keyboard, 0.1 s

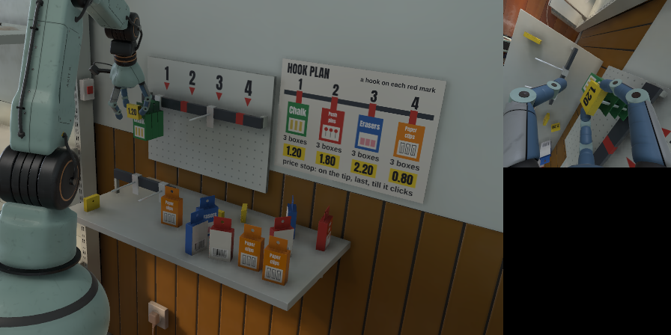R -329 343 1409, -2 94 34, 53 -28 80, 56, tips 0 -43 147, 29 14 149, -30 14 149. Base. Camera 626, 2 34 94, 100 -6 0

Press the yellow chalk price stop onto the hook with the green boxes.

> d1 w2 x15
